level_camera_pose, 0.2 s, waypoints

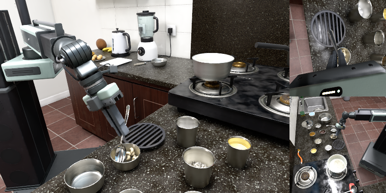R -85 348 524, 41 90 -12, 78 -42 -47, 7. Camera 429, -2 41 91, 100 5 0
R479587381541590488578458453007

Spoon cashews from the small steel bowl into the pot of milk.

R482589383522594474584468455000
